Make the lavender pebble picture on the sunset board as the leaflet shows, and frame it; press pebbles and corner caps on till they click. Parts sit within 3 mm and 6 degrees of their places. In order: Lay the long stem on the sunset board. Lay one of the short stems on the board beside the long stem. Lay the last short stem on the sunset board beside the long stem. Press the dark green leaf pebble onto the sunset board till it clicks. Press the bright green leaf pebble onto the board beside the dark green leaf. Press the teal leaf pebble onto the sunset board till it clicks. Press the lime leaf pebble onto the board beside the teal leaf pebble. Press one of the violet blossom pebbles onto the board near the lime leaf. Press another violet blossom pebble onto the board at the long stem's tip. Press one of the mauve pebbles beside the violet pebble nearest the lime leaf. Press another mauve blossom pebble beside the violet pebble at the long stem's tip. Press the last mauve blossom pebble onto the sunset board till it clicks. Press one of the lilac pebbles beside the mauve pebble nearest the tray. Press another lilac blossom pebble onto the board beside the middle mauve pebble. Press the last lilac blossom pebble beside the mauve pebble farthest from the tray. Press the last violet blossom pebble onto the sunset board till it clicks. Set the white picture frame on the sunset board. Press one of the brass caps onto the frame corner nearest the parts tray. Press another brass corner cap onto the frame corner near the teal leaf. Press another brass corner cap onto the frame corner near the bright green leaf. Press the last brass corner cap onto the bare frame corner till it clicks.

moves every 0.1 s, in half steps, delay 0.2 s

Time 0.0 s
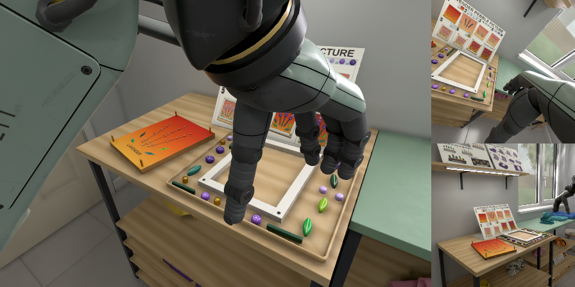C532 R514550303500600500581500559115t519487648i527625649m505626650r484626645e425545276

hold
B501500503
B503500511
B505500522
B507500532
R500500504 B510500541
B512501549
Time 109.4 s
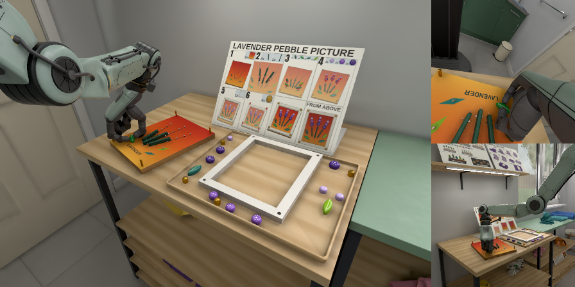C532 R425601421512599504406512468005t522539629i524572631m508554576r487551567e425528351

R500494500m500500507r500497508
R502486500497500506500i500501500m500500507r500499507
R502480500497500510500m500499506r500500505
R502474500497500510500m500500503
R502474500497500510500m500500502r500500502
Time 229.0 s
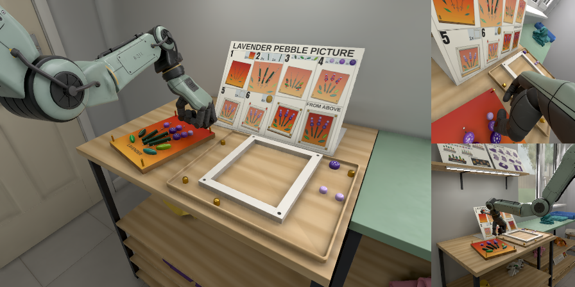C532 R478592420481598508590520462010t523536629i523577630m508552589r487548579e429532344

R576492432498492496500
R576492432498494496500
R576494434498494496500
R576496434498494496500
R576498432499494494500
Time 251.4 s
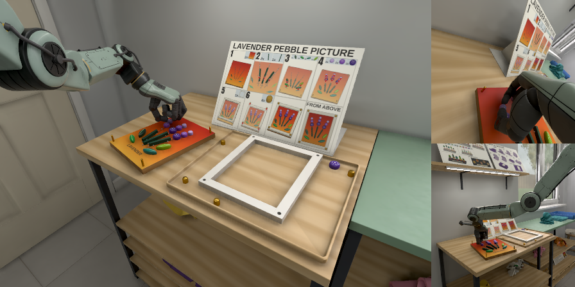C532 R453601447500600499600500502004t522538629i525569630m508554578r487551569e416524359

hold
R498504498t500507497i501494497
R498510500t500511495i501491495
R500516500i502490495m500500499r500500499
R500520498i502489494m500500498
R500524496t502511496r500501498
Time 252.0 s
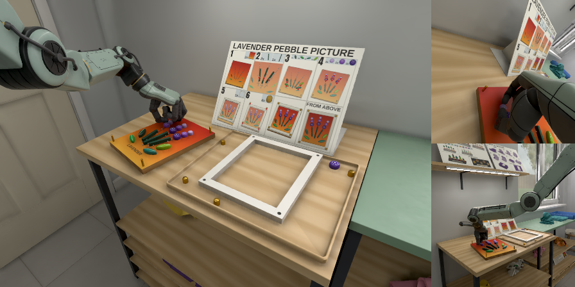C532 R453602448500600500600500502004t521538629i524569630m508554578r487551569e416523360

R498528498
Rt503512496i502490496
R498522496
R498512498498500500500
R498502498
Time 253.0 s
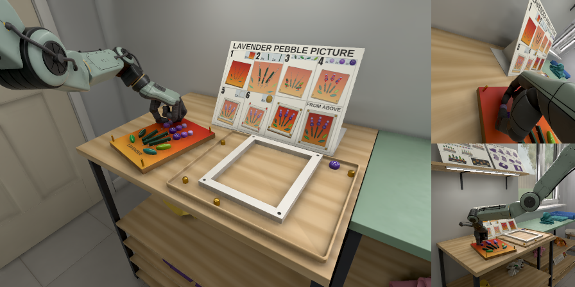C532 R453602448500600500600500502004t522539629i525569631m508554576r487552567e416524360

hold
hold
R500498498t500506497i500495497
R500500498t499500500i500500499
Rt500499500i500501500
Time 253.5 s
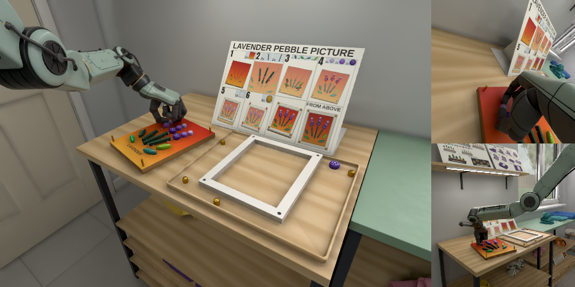C532 R453602448500600500600500502004t522539630i525569631m508554576r487552567e416523360

R500500498
Rt500498500i500502500
Rt500498500i500502500
R500498500t500494500i500505500m500500501r500500501
R500494500t500493500i499509500m500499506r500498505
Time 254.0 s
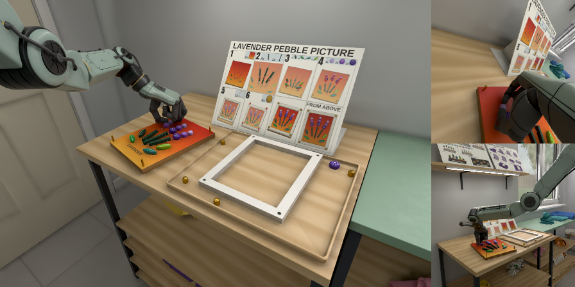C532 R453602447501600500600499502007t522537629i525571631m508554576r487552567e416523360

R500486500t500496499m500500507r500499506
R500478500500500498500t500500499m500500507r500499506
R507470495m500500507r500499506
R519464488500498496500i499500499r500498505
R541468474500496496500m500499504r500498504
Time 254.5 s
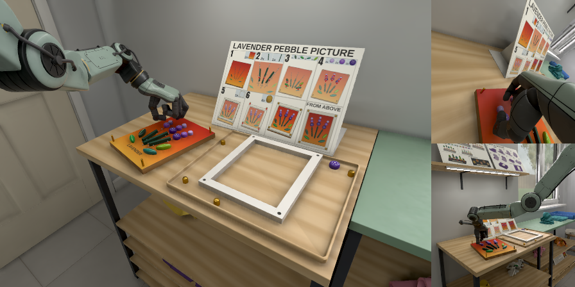C532 R454597447501600500600499502015t522532628i524580631m508553586r487550575e416525358

R562476463500494496500
R580484452501492494500
R588490445499490492500
R593492444499490492500
R593494444501490492500
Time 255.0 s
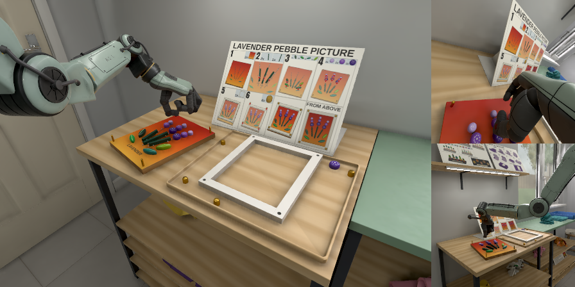C532 R472590436506600500599494509015t522533628i523580630m508552590r487548579e421533345

R591494442501490492500
R591496442501492490500
R593496444503492490500
R592496446503490492500
R591498444501490492500
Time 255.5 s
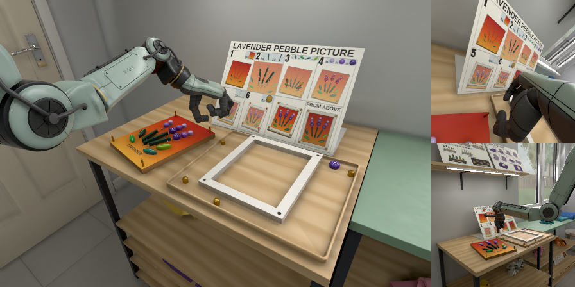C532 R498589420513599502597486518015t522533628i523580630m508552590r487548579e427539331

R591500442501490492500
R593502444503490490500
R591504444503492492500
R591504444503492494500
R593504444503490494500
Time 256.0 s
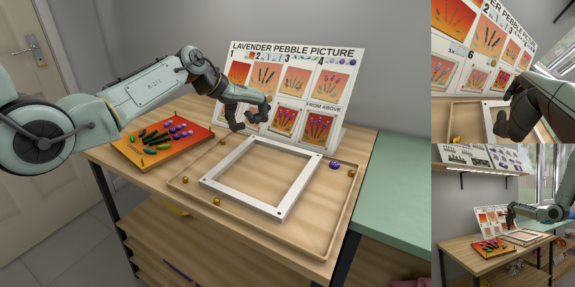C532 R524589404519598505594480527015t522533628i523580630m508552590r487548579e432541322

R593506444500490496500
R593508444500492498500
R593508444500492498500
R590508446500490498500
R586510449500490498500
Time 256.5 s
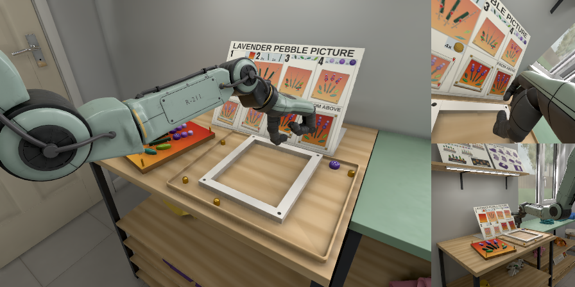C532 R548590390521597508591478535015t522533628i523580630m508552590r487548579e440539319

R578516452500492500500
R562522463502494500500
R545526475
R526524485500498498500
R511518493
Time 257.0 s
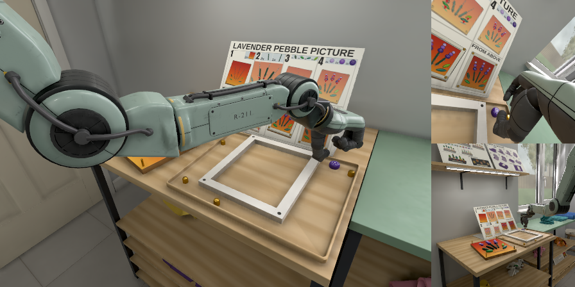C532 R569595377520597510588477542015t522533628i523580630m508552590r487548579e455534317

R502514496
R502508500500500500500
hold
R500502502
hold
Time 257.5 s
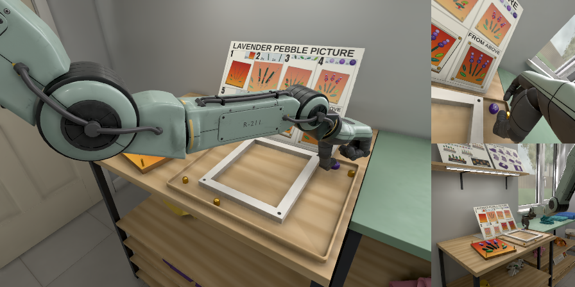C532 R572599376521597510587477543015t522533628i523580630m508552590r487548579e459531318

hold
hold
R497502510
R494506517
R494510515
R495514510
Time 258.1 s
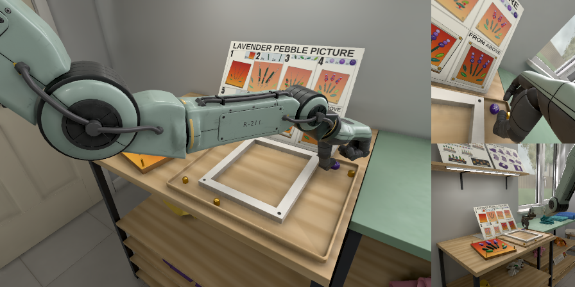C532 R571600377521597510587477543015t522533628i523580630m508552590r487548579e459531319

R498518504
R500522500500500502500
R500516500
R500510500
hold
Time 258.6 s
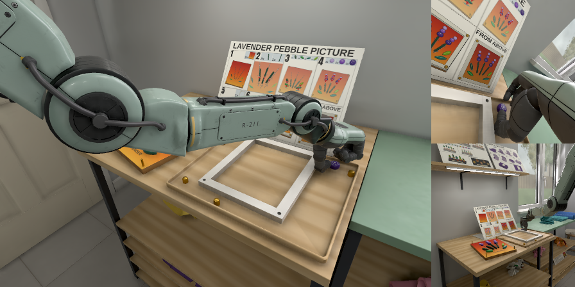C532 R570604379520597510588478543015t522533628i523580630m508552590r487548579e461530320

R500500500
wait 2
Rt500503500i500497500
Rt500505500i500495500
hold
Ri500495500
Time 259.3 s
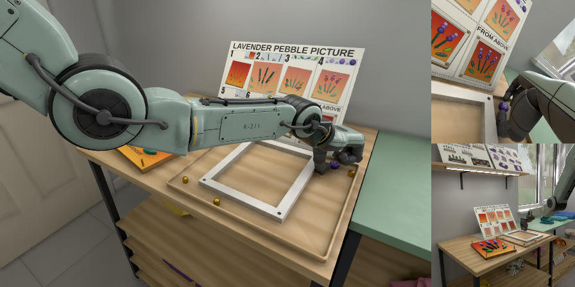C532 R570605379520598510588478543011t522535628i523577630m508552590r487548579e461530320

Rt500498500i500499500
Rt501500499i501497499m500500498r500501498
R500500500t501502499i501497498m500499496r500500496
R500496500t501503499i501496499
R500490500t500504499m500500496r500500497
R500484500m500500496r500500497
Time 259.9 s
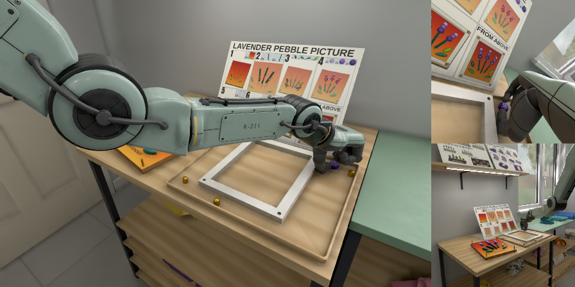C532 R570605379520598510588478543009t523535629i524575630m508551586r487548576e461530320

R498476500i500496498m500500496r500500497
R496468502m500500496r500501497
R487462507500502500500
R474458513500504500500
R455462521500506500500m500501498r500501498
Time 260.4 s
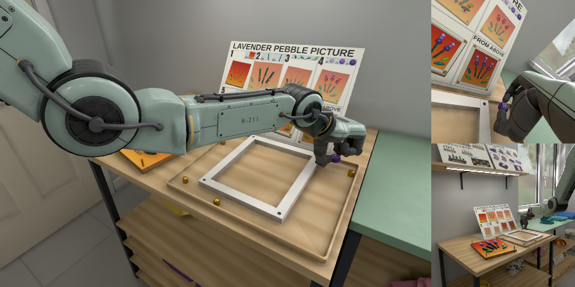C532 R570599379520597510588478543009t522535629i524575631m508552580r487549572e459531319

R432472531500510500500
R415482541500512500500
R404490546500514500500
R398494547500514500500
R396494549498514502500
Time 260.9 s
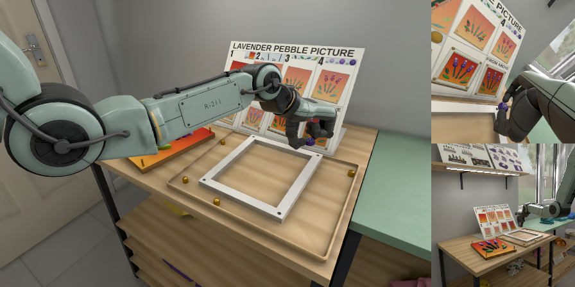C532 R550590389522597508591477533010t522535629i524575631m508553578r487550569e442539318

R396494551498514502500
R396496551500514500500
R396498551500514500500
R396500549500514502500
R396500551500514502500
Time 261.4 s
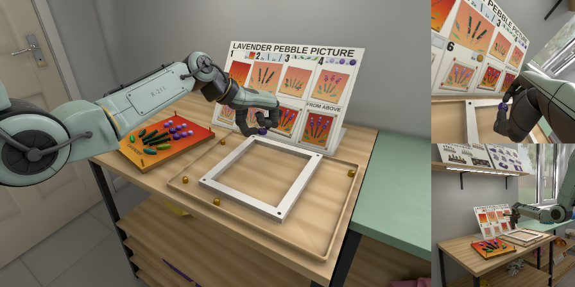C532 R521588402523597505595476520010t522535629i524575631m508553578r487550569e429542320

R398502551498514502500
R396504551498514502500
R396504551500514502500
R396506551500514502500
R396508551500514502500
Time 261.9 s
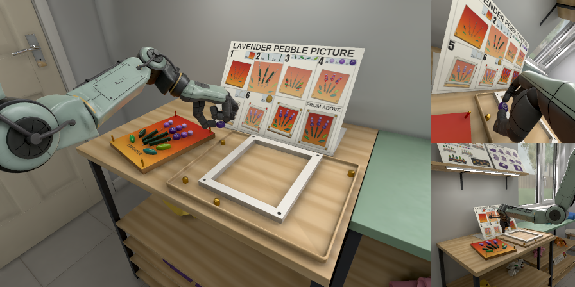C532 R492588416524597502597476506010t522535629i524575631m508553578r487550569e422541327

R396508551498514502500
R396508551498514504500
R400510549500514504500
R409512544500514502500
R421510538500510502500
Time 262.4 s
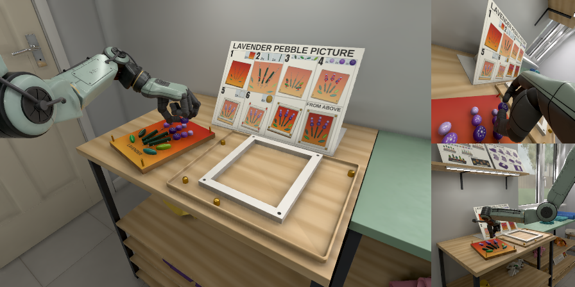C532 R464591429523597499597477493010t522535629i524575631m508553578r487550569e414535342

R436510529500508502500
R455512521498506502500
R472510513498504502500
R483508508500502502500
R491506505
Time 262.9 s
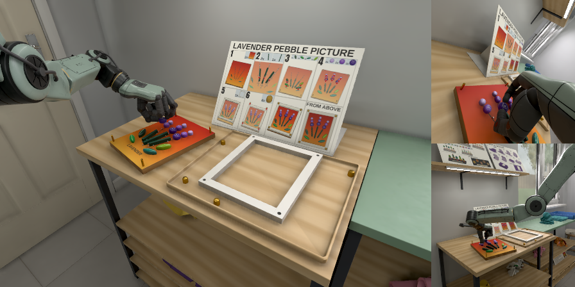C532 R449594436523597496596476485010t522535629i524575631m508553578r487550569e409528354

R496504502
hold
R500502500
hold
hold
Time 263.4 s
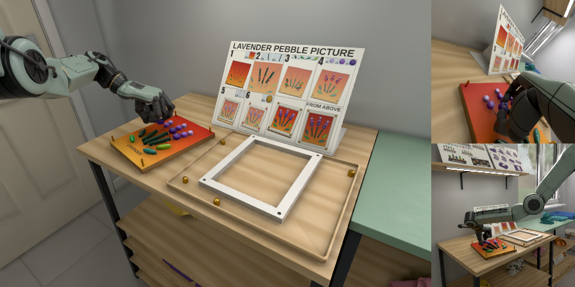C532 R447595437523597496596477485010t522535629i524575631m508553578r487550569e408526356

hold
R500504500
R500512500
R500518502
R500520502502500502500
R500518500
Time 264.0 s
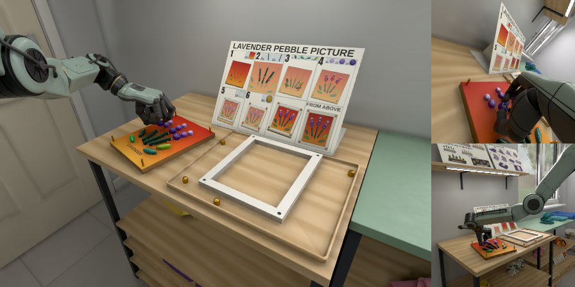C532 R447597437523597496596477485010t522535629i524575631m508553578r487550569e408526357

R500516498500500500500
hold
hold
hold
R500504500t499507497i501494498m500501500
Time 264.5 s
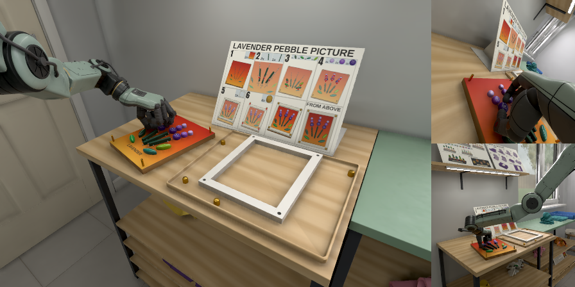C532 R447601438522597497596478485010t522535629i524575631m508553578r487550569e408525358

R500510500t500511495i502490496r500501500
R500514500m500501499r500501499
R500520498i502489495m500501498
R502526498r500501498
R502526498
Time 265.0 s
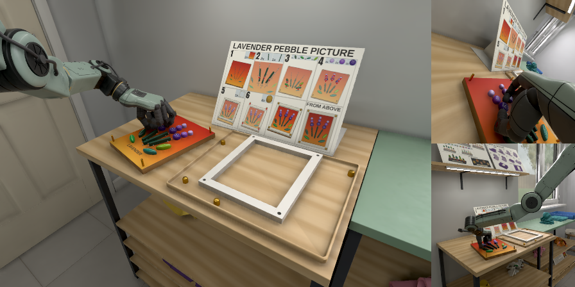C532 R447602438522597497596477485010t522536628i524576631m508554577r487551569e408524359

R502526498
R504522498
R504512498
R504502496
R504496496
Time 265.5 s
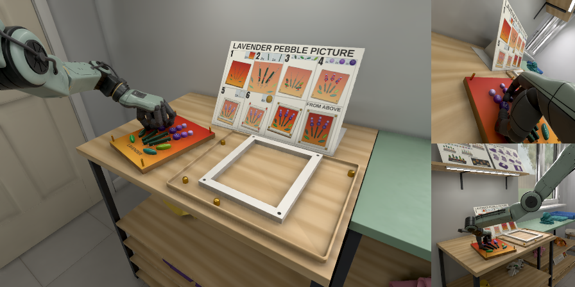C532 R446602438522598497596478485010t521537627i524577631m508554576r487552567e408524360

R502494498
R502494498
R502494498
hold
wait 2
R502496498t501506498i501494497
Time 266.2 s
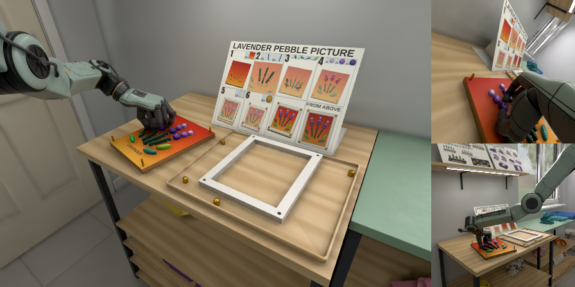C532 R447601438522598497596478485010t521536629i524575632m508554576r487552567e408525358

R502498498t499500500i499500500
Rt500499500i500501500
hold
Rt500499500i500502500
Rt500498500i500502500
Rt500494502i499505500m500500501r500500501
Rt500495500i499506499m500499506r500498505
R500498500500500502500t500498499i499504499m500498509r500499506
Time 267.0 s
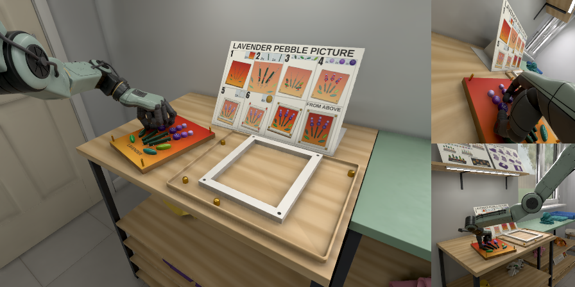C532 R447601437522597497596478485015t521532630i523578632m508554576r487552567e408525358

R500494500501500506500t501500499i500501499m500498509r500499506
R502486500503500510500m500500506r500499506
R504480498502500514500t500501500m500500504r500498505
R504474498502500520500t500501500r500498504
R504472498504500523500
